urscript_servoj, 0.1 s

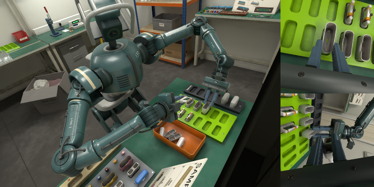R joints 71 47 -71 119 115 -37 32, 394 19 152, 2 94 -35, -39 33 86, 17. L joints 112 55 -123 102 -45 51 -66, 462 168 53, 1 -62 -79, -100 0 -1, 21. Torso joints 265. Base. Camera 667 -430 643, -59 50 -63, 73 67 -15
servoj([1.2428, 0.8261, -1.2414, 2.0738, 1.9988, -0.6371, 0.5533]) # right
rq_move(215) # right
servoj([1.9535, 0.9597, -2.1514, 1.7791, -0.7862, 0.8866, -1.1478]) # left
rq_move(206) # left
set_torso([0.265])
set_base([0.000, 0.000, 0.0000])

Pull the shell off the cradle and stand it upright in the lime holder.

servoj([1.1681, 0.8232, -1.1744, 2.0755, 1.9588, -0.6736, 0.0775]) # right
rq_move(255) # right
servoj([1.9238, 0.9546, -2.1583, 1.7752, -0.7935, 0.8590, -1.1646]) # left
rq_move(254) # left
set_base([0.000, 0.000, 0.0001])
